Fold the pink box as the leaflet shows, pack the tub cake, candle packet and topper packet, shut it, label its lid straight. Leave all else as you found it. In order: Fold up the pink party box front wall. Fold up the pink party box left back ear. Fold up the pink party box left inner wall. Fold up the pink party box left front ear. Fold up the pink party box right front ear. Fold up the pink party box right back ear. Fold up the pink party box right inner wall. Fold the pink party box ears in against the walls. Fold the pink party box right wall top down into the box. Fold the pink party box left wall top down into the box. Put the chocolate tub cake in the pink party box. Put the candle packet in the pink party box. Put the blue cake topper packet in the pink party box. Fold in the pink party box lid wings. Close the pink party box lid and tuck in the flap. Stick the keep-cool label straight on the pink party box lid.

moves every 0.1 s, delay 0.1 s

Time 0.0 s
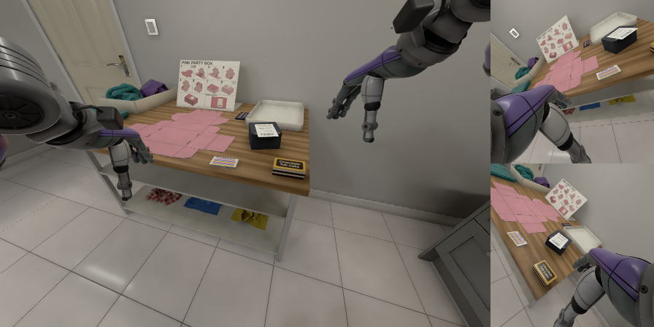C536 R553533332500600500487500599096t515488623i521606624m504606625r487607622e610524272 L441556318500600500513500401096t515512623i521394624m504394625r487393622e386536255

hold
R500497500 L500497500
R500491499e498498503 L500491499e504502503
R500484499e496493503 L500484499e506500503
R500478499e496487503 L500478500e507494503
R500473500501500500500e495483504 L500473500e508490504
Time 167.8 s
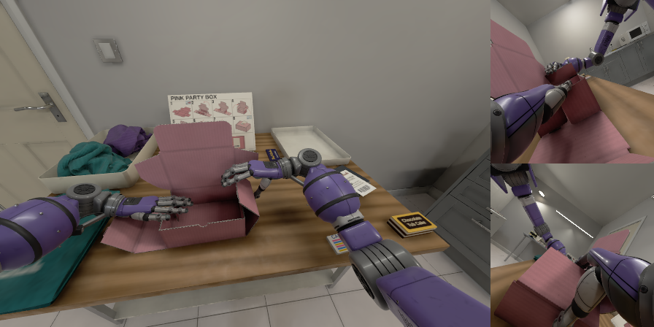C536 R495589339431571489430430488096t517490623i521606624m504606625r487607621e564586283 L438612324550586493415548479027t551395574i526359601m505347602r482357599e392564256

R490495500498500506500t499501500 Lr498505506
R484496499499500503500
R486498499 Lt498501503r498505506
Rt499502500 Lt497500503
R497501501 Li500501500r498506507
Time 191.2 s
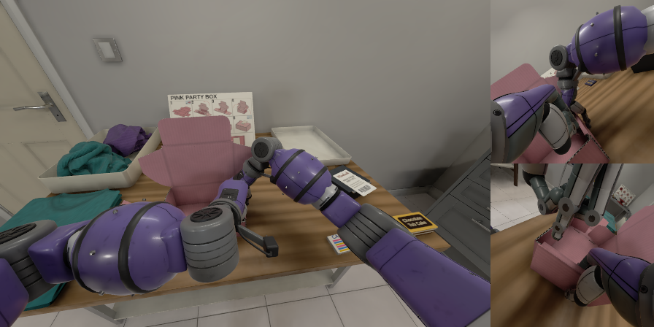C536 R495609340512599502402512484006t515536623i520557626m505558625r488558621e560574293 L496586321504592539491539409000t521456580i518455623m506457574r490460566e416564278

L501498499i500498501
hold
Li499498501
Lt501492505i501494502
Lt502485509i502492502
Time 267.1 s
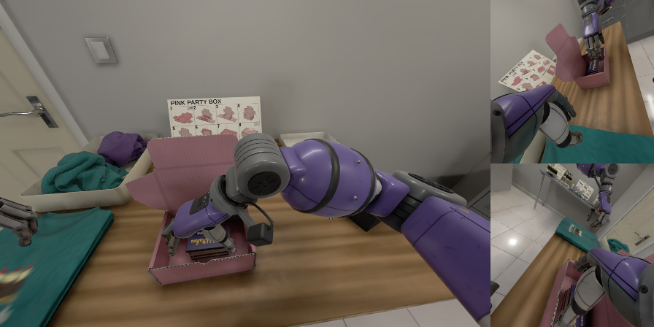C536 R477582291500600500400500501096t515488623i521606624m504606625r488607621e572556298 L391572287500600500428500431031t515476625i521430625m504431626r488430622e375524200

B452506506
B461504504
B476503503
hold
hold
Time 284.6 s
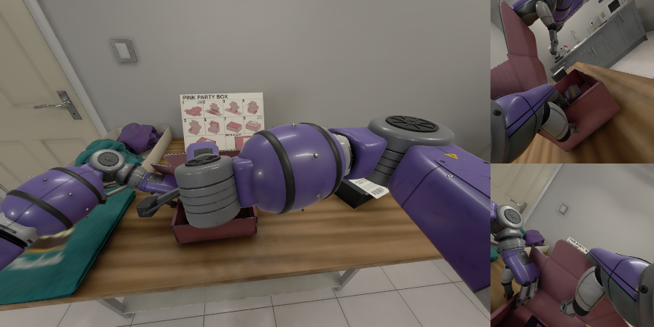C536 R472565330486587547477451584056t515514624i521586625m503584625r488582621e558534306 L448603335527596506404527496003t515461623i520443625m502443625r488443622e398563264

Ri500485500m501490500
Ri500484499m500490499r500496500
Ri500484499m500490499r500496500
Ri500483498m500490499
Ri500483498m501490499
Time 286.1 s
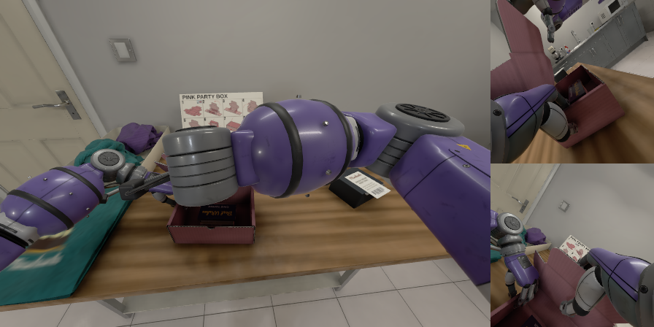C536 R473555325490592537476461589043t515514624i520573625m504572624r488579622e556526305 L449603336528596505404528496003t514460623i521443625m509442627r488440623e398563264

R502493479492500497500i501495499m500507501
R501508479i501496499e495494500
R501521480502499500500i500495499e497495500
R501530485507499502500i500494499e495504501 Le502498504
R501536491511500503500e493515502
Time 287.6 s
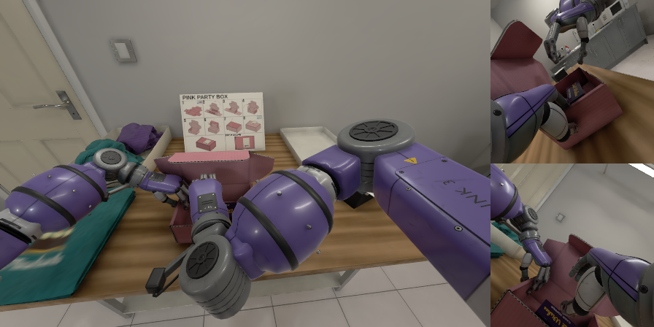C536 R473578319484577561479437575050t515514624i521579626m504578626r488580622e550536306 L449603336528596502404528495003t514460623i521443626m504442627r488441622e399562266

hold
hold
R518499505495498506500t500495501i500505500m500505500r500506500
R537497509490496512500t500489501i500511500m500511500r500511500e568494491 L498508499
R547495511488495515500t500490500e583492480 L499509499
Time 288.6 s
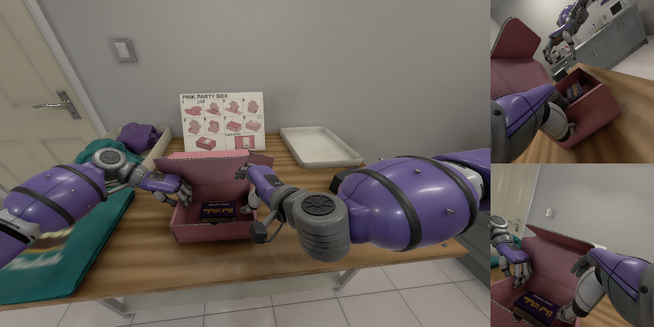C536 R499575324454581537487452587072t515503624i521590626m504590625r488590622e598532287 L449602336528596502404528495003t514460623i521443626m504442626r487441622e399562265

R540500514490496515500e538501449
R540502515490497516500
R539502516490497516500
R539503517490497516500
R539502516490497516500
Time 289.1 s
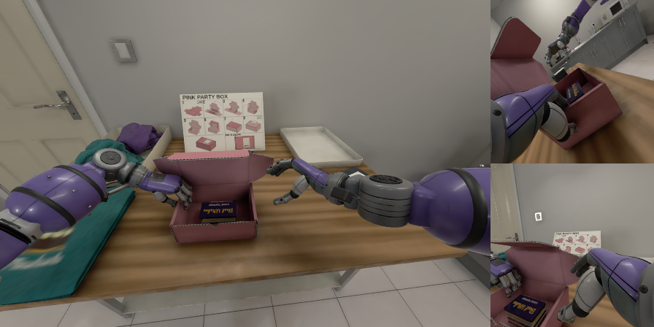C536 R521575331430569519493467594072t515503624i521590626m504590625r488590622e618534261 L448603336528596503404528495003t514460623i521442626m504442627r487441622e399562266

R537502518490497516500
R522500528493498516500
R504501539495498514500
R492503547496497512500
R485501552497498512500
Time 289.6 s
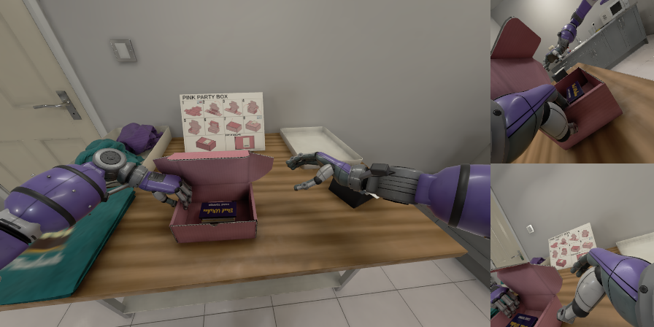C536 R534575343412547506495480598072t515503624i521590626m504590625r488590622e618534261 L448603336528596503404528495003t514460623i521442626m504442627r487441622e399562266

R482502553498499509500
R482502550499499506500
R488501531499500503500
R495502511
hold
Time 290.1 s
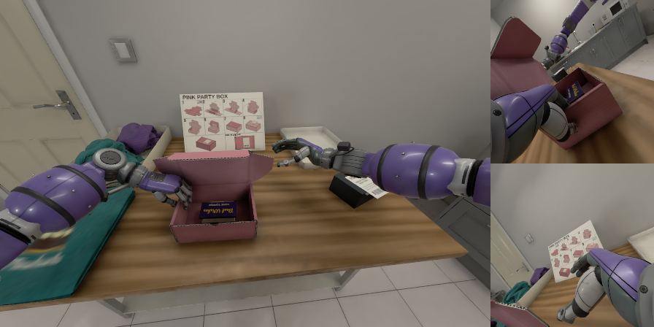C536 R527575367406534500494483598072t515503624i521590626m504590625r488590622e603538282 L449603335528596502404528495003t514460623i521442626m504442627r487441622e399562265

hold
hold
hold
R488501501501499500500
R478501500501498500500
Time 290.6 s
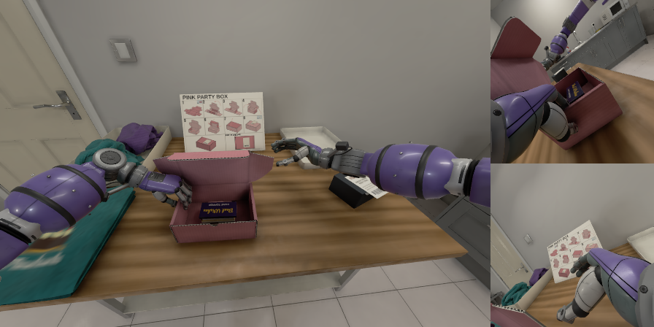C536 R526575368406534501495482598072t515503624i521590626m504590625r488590622e603538283 L448603336528596502404528495003t514460623i521442626m504442627r487441622e399562266

R480502493501499500500
R488503484502500500500
R494505478503500500500
R495505475503500501500
R493506475503500501500
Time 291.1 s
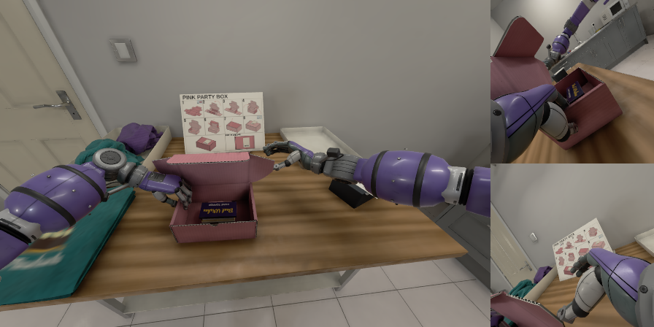C536 R519576360406534501494478597072t515504624i521590626m504590625r488590622e606544278 L448603336528596502404528495003t514460623i521442626m504442627r487441622e399562266

R488506476503500500500t500499500
R483505480501499500500
R477505484498499500500
R471503490497500500500t501497500
R467502494496500500500
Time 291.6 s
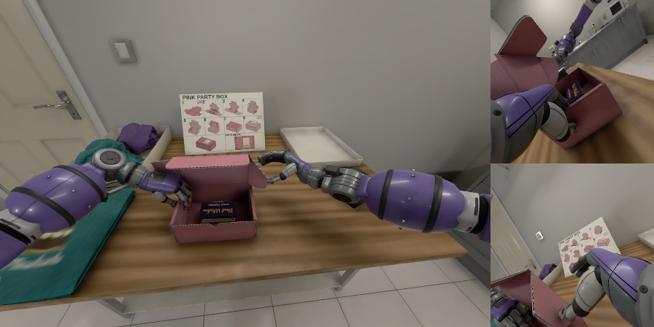C536 R512578350406534502493476597070t514506624i521590626m504590625r488590622e608551274 L448603336528596503404528495003t514460623i521442626m504442627r487441622e399562266

R478501498t501497500
hold
hold
R499501502t502499500
Rt502501500i500499500m500497500r500497500
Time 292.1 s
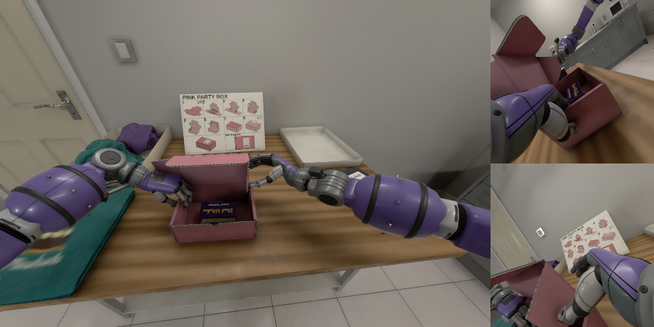C536 R503578347406534500493479598073t514502624i521590626m504590625r488590622e605557275 L448603336528596502404528495003t514460623i521442626m504442627r487441622e399562266

R497502501t501504500i500497500m500495500r500495500
R495502499t501505500m500495500r500495500
R494501499501500500500t500505500i500497500m500495500r500495500
R494501499t500505500i500497500m500495500r500495500
R494501499501501500500t500505500i500497500m500495500r500495500
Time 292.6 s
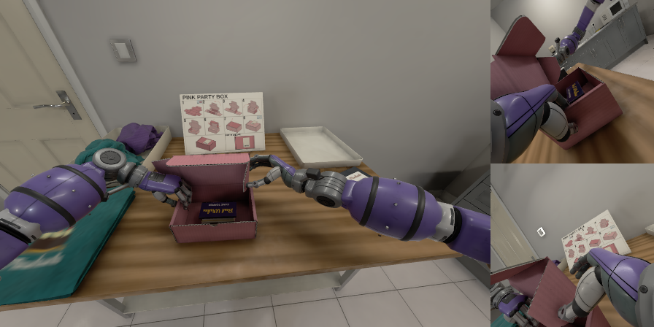C536 R502579347406534501493479597064t515506624i521587626m504584625r488584622e604559275 L448603336528596502404528495003t514460623i521442626m504442627r487441622e399562266

R494502499t501505500i500496500m500495500r500495500
R493501500501500500500t501505500m500495500r500495500
R493501501t500505500i500496500m500495500r500495500
R493501501t500505500i500496500m500495500r500495500
R493501501t500505500i500496500m500495500r500495500
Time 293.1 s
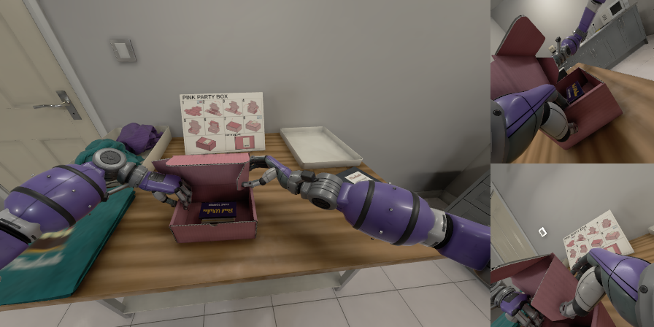C536 R498579346406534501493477597049t515514624i521581626m504575626r488575622e602565274 L448603336528596502404528495003t514460623i521442626m504442627r487441622e399562266

R493501502t500499501i500495500m500495500r500495500
R493501502t501497501i500494500m500495500r500495500
R494501502t501497500i500494500m500495500r500495500
R494500503i500493500m500495500r500495500
R494500503i500493500m500495500r500495500
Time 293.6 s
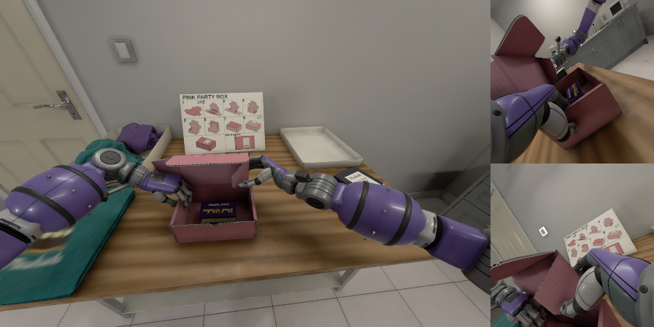C536 R495579346406534501493477597043t514512625i521573626m504568626r488568622e600567275 L448603336528596502404528495003t514460623i521442626m504442627r487441622e399562266

R494500503i500493500m500495500r500495500
R495500503i500493500m500494500r500495500
R495500504i500493500m500494500r500495500
R496500504i500493499m500500499r500495500
R496501503i500493499r500494500
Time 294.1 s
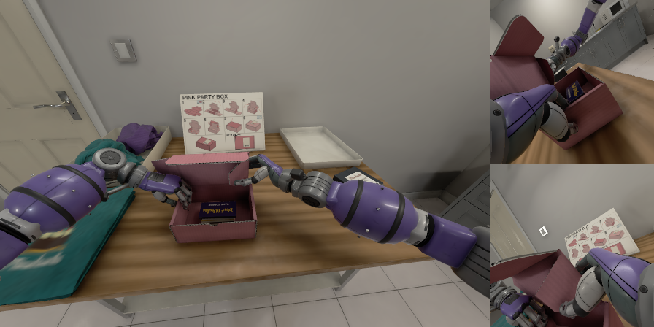C536 R493578347406534501493477597034t515511624i521561626m504560626r488560622e598568277 L448603336528596502404528495003t514460623i521442626m504442627r487441622e399562266

R496501503i500494500m500502500r500494500
R496501503t501512499i499497499m500498500r500498499
R495501503t502531494i499489495m500492497r500496498
R496501503t504544486i499481490m500488495r501494497
R498501502t504539485i499479489m500489495r501493497
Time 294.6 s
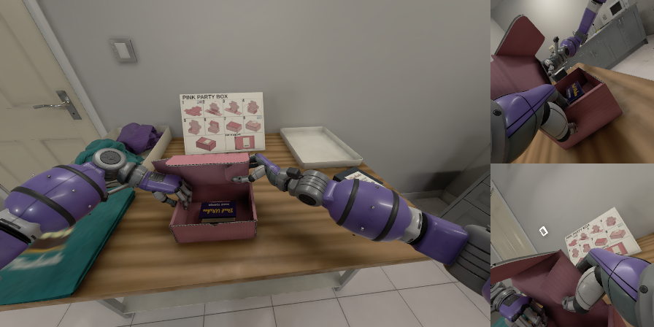C536 R491578348406534501493477597010t515529622i520552623m504556623r488554621e596568278 L448603336528596502404528495003t514460623i521442626m504442627r487441622e399562266

Rt504530487i500476488m501489497
Ri501474486m501490497
R499501501t504532485i499472486m501488496
Rt504535483i498472486m500488495
Ri497473486
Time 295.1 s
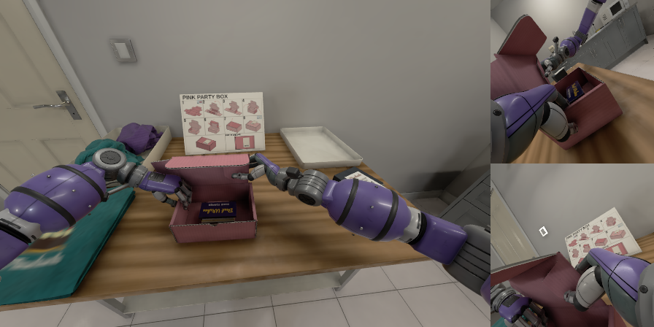C536 R491578349406533502493477597003t516531623i521549624m507550623r488551620e596568278 L448603336528596502404528495003t514460623i521442626m504442627r487441622e399562266

hold
Rt503533485i498478487m499491495r500498499
Rt501515496i499491496m500496498r500499500
Rt501500500i500501500m501500500r500501500
Rt500499500i500501500m501501500r500501500
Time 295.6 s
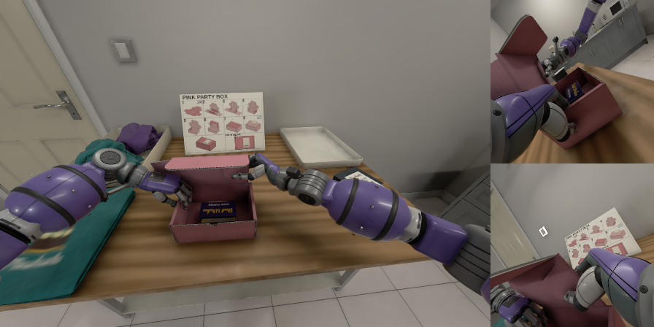C536 R491578349406533502493477597004t515529623i521548625m505549624r488551620e596568278 L448603336528596503404528495003t514460623i521442626m504442627r487441622e399562266

Rt500499500i500502500m501502500r500502500
Rt500499500i500502500m501503500r500503500
Rt500497500i500505500m501505500r500506500
Rt500492500i500518499m500515500r500513501
Rt500490500i500522499m499515501r500514502
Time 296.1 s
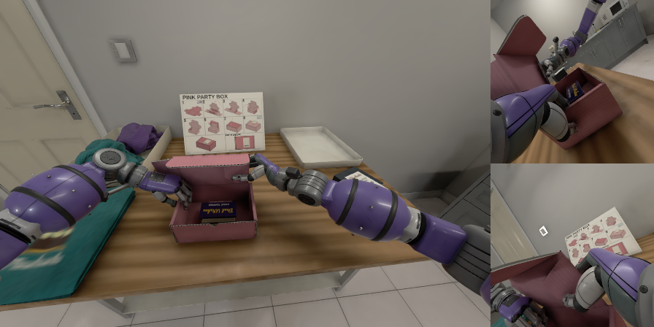C536 R491578348406534501493477597019t515523623i521557625m506558624r488559620e596568278 L448603336528596502404528495003t514460623i521442626m504442627r487441622e399562266

Rt500492501i500515500m498511501
Ri500504501
Ri500498501r499502500
Rt501501500
R505501499501500500500t501502500r500501500
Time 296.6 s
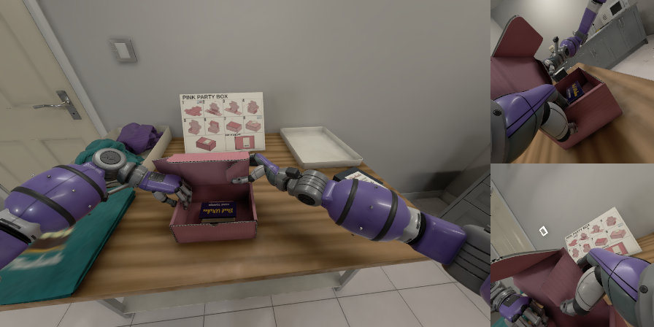C536 R491578348406534501493477597040t515515624i521570625m505569625r488569622e596568278 L448603336528596502404528495003t514460623i521442626m504442627r487441622e399562266

R512501495502500501500t501503500
R517501493503500501500t500504500
R521501494503500500500t500504500
R532499496502500500500t500504500
R544498498501500500500t500507499i500497499m500499500
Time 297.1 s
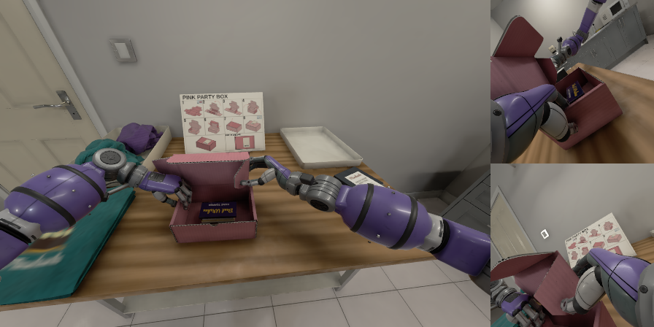C536 R500578345406533503493473596036t515518624i521570625m505569625r488570622e601567273 L448603336528596502404528495003t514460623i521442626m504442627r487441622e399562266

R542497493500501497500t501516497i500491498m500496499r500497500
R531498485498501494500t502525494i499486497m500493498r499500500
R519500480497501489500t499499501i500503501m499502500r500501500
R510501478496502485500
R505501477495503483500e511481487
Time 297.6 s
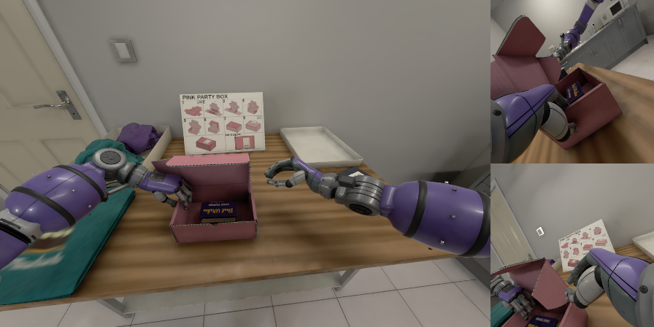C536 R517577338411544504493476597017t516533623i521564625m504567624r487570622e614551264 L448603336528596502404528495003t514460623i521442626m504442627r487441622e399562266

R504502477496503482500t500495501
R504501477496502482500
R503502477495502483500
R503502477496502483500
R503501477496503482500
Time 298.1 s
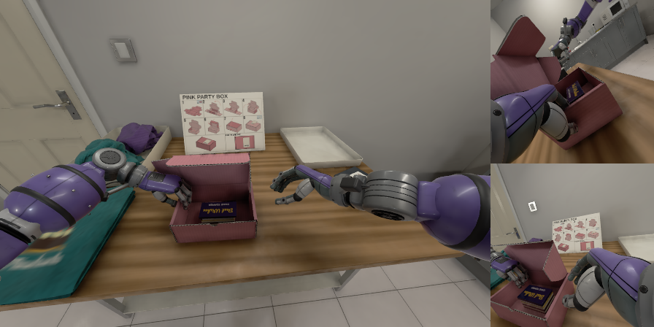C536 R521579325430571504492486599029t515525625i521569625m504569625r488570622e619542258 L448602336528596502404528495003t514460623i521442626m504442627r487441622e399562266

R499502481496502482500
R492503487496502482500
R483504493497501482500
R476504496498500482500
R472504496499500481500
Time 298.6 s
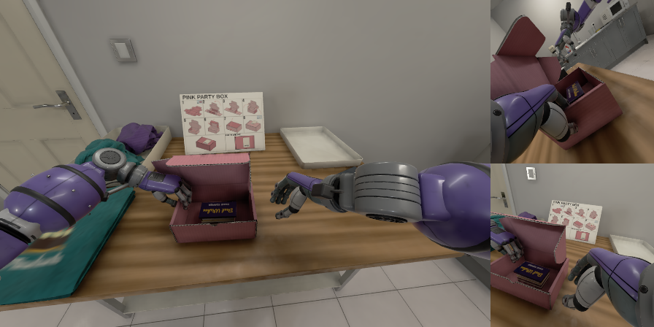C536 R518581316457590502493495600029t515525625i521569625m504569625r488570622e615543266 L448602336528596502404528495003t514460623i521442626m504442627r487441622e399562266

R471505496499501481500e453506553
R471505497499501482500e447500549
R471505498499500481500
R469505498499500483500
R465506498499501486500
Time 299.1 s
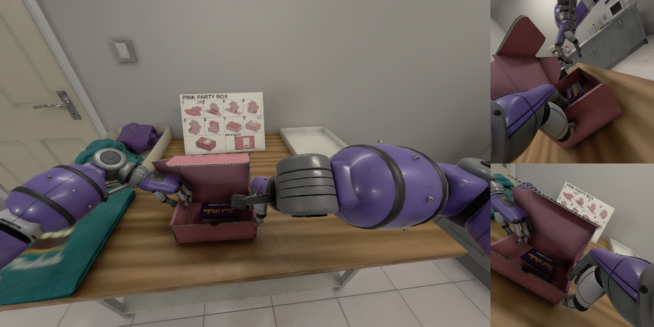C536 R504583314490599500493499600029t515525625i521569625m504569625r488570622e589546293 L448603336528596502404528495003t514460623i521442626m504442627r487441622e399562266

R459508500500501492500e443500522
R452508501500500497500e447491518
R465506501e465489510
R486503501
hold
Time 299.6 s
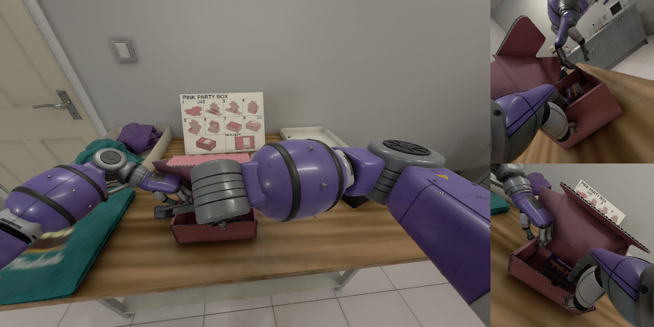C536 R485587313500600500494500600029t515525625i521569625m504569625r488570622e561543304 L449603336528596502404528495003t514460623i521442626m504442627r487441622e399562266

hold
R500512502500500500500t500503500i500498500m500499501r500498500 L500508500t506466482i499523490m501514493r501507497
R500523503t500506500i500495500m500496501r500495500 L501505499t502485494i499510496m500506497r500503499
R500527504i500495500m500495500r500495500 L502502500t500501500i501500500m499500500r500499500
R500524504t500505500i500495500m500494500r500495500 L502500500i501499500m499499500r500499500
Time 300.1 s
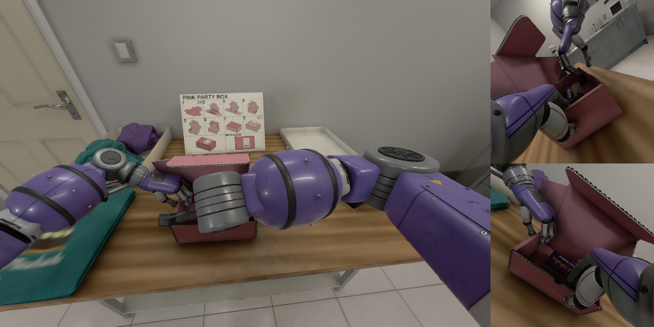C536 R485593314500600500494500600023t515529625i521566625m504567626r488567622e561546304 L449603335527596502404527494004t513461623i520442626m504442627r487440622e399562265

R500515502t500504500i500495500m500494500r500495500 L502494498t500501500i501498500m500498500r500498500
Rt500504500i500495500m500494500r500495500 L501488496t500501500i500498500m500498500r500498500
Rt500505500i500494500m500494500r500495500 L500484494t501503499i500496499m500495499r500496500
Rt500505500i500494500m500494500r500495500 L500483492t501511500i500491499m500491499r500492500
Rt500505500i500494500m500494500r500495500 L499480490t501515501i500487500m500487499r501489499
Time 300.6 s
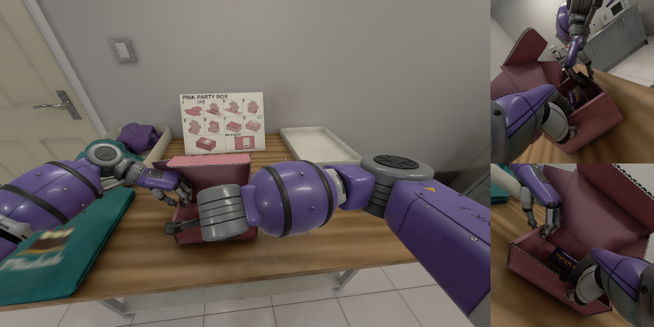C536 R485598315500600500494500600007t515535625i521557626m504558626r488559622e561550303 L449597333527596502404527494013t514465623i521438625m504437626r487436622e397561264

Rt500500499i500494500m500494500r500495500 L497477487t501518501i500484500m500485499r501489500
R500501500t501511496i500495497m501497498r500493500 L491480488497496499500t501518501i500484500m500484499r501486500
R500502500t503526489i499487493m501495496 L483484492493491497500t500518501i500483500m500484500r500484500
R500504500t505539478i498480488m501491493 L477487495491487497500t500512500i500489500r500486499
R500504500t506540476i498478488m501489494r501492496e500498501 L474490496490485497500i500495500
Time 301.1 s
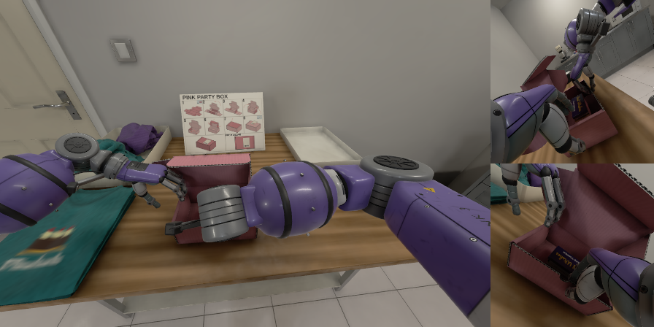C536 R485599314500600500494500600000t515539624i521552624m504553624r487552623e561550303 L444587328529596498406529483066t515493625i521412625m504413625r488414622e391557258

R500505500t506540476r501491495 L474491497489485496500r500497500e488491486
R500507500t506539476 L473491497489485496500t500501500
R500508500m499489494 L475491498489485496500
R500508500 L478494500490486494500
R500509500 L481496502491486492500
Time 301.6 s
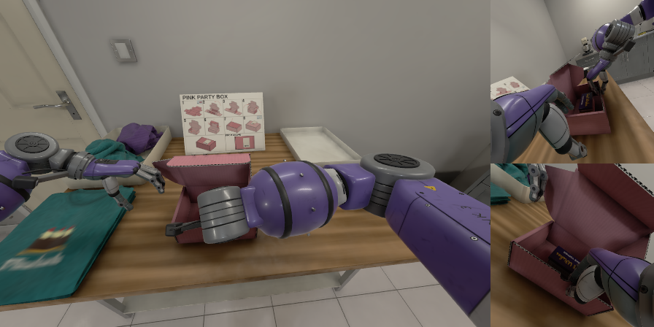C536 R485599315499600501493499600000t515540623i521552624m503552624r486552622e561549303 L429581326540591488419529449072t515497624i521410625m504410625r488409622e384553250

L484497503491486491500
Rr502493497 L486497503491486490500
L486497503492487490500
L485498503492486490500
R501510500 L486498503492486491500
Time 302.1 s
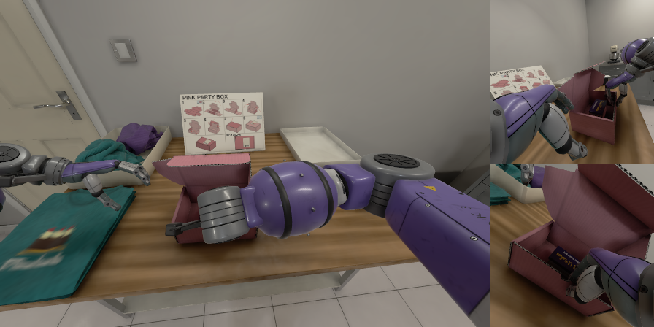C536 R485599315499600501493499600000t515540623i520552624m503552624r487552622e561549303 L422579327557581487438532428072t515497624i521410625m504410625r488409622e382553246

L486497503492486491500
L486497502491486490500
L486498502491486490500
R500511500 L487498504492487490500e495495491
L492498512494488489500e499499497
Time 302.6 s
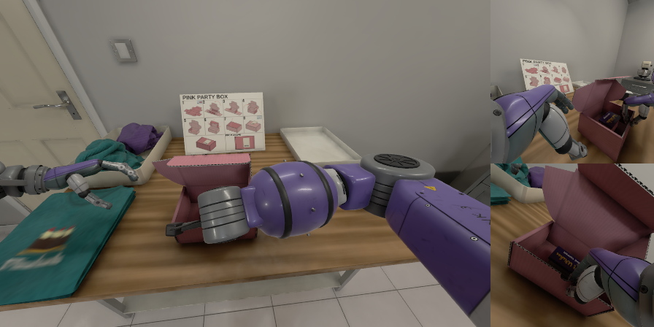C536 R485599315499600501493499600000t515540623i520552624m503552624r487552622e562549303 L416577328573568492466527410072t515497624i521410625m504410625r488409622e380553239

L498498522495488488500
L506498534497489486500
L511498542499489485500
L513498545500489484500e521525528
L514498546500490485500e526526530
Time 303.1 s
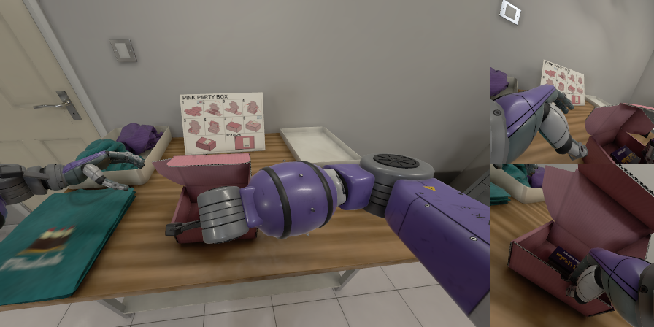C536 R485599315499600501493499600000t515540623i520552624m503552624r487552622e561549303 L418574344588546506492527404072t515497624i521410625m504410625r488409622e383557245

L518500546500492489500e527516534
L521499544500495493500
L514499528
L505500510
hold
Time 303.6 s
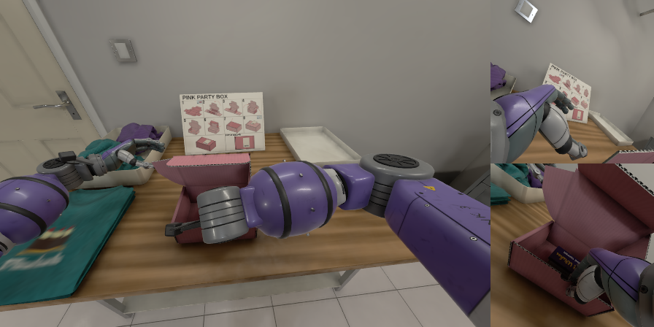C536 R484599315499600501493499600000t515540623i520552624m503552624r487552622e561549303 L426572363593533514505526404072t515497624i521410625m504410625r488409622e396564262

hold
hold
hold
L499502502
L499502503
hold
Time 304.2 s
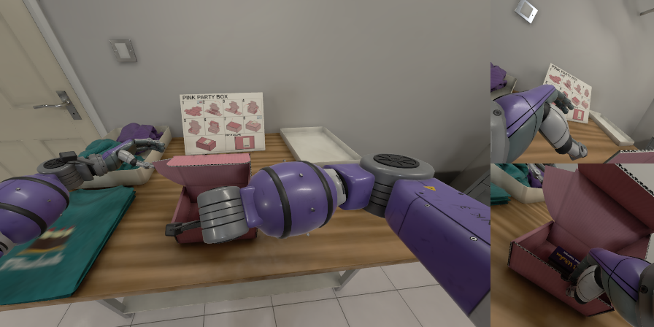C536 R485599315499600501493499600000t515540623i520552624m503552624r487552622e561549303 L426573364593533515506527404072t515497624i521410625m504410625r488409622e397564262

hold
L500501501
hold
L506502500
L518503497500499500500
L519504491
L510505482
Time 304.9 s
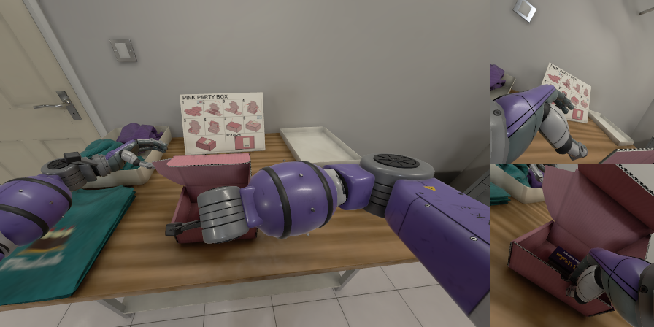C536 R485599315499600501493499600000t515540623i520552624m503552624r487552622e561549303 L430573363593533515506527404072t515497624i521410625m504410625r488409622e396565260

L502507477501500500500
L503508474502500500500
L507509474
L512509477t500501500
L518508481t501502500
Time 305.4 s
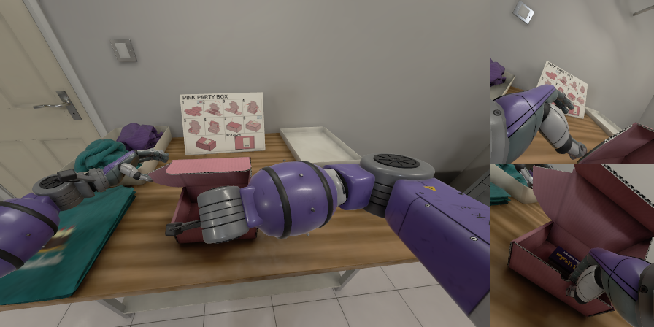C536 R485599315499600501493499600000t515540623i520552624m503552624r487552622e561549303 L434577349593533517507529405070t514495624i521410625m504410625r488409622e389570244

L523506485498501499500t501503500
L528505491497501499500t501505500
L533504496497500499500t502507500
L528502500t502507500
L514501501499500500500
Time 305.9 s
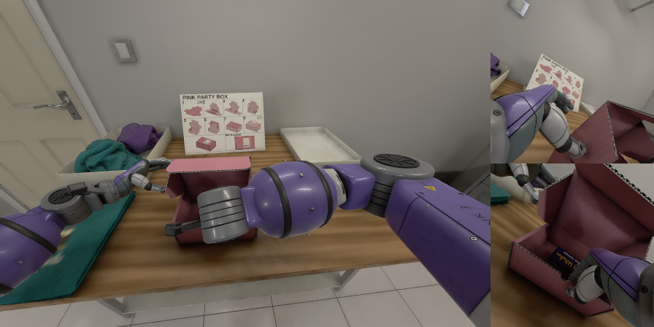C536 R485599315499600501493499600000t515540623i520552624m503552624r487552622e561549303 L446579343593533515507526404071t514495625i521410625m504410625r488409622e388571241

hold
hold
Lt501500500
L501501502t500496500i500505500m500505500r500505500
L503501501501500500500
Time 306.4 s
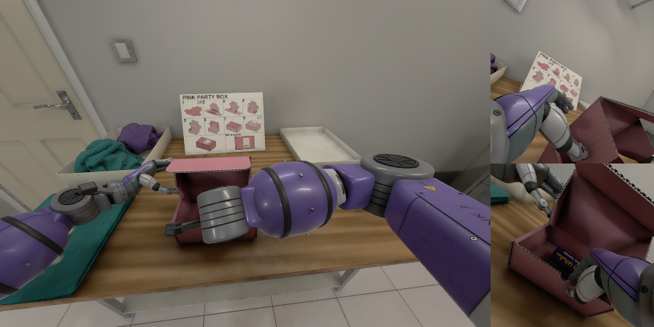C536 R485599315499600501493499600000t515540623i520552624m503552624r487552622e561549303 L450579343593533515507525403075t515500625i521410625m504410625r488409622e388571241

L505502500t500496500i500505500m500505500r500505500
L505502500501500500500t500495500i500505500m500505500r500505500
L505502500502500500500t500495500i500505500m500505500r500505500
L506502500t500495500i500505500m500505500r500505500
L506502500t499495500i500505500m500505500r500505500
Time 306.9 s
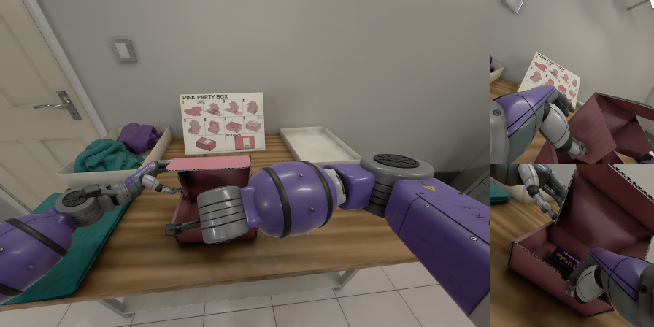C536 R485599315499600501493499600000t515540623i520552624m503552624r487552622e561549303 L452579342593533515506528404060t516494624i521419625m504419626r488418622e389572241

L506502501t499495500i500505500m500505500r500505500
L506501502t500495500i500505500m500505500r500505500
L507501502t500495500i500505500m500505500r500505500
L506501502t500499500i500505500m500505500r500505500
L506501502i500505500m500506500r500505500
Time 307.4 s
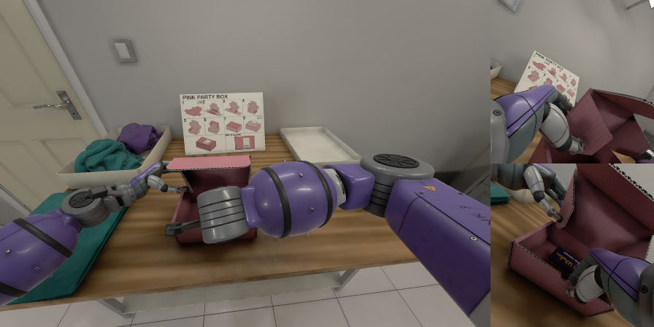C536 R485599315499600501493499600000t515540623i520552624m503552624r487552622e561549303 L456579342593533515506528404046t515487624i521427625m504427626r488426622e389572242

L506501503t500502500i500505500m500506500r500505500
L506500503t500501500i500505500m500506500r500505500
L505500504i500505500m500506500r500505500
L504500504i500505500m500506500r500505500
L504500504i500505500m500506500r500505500
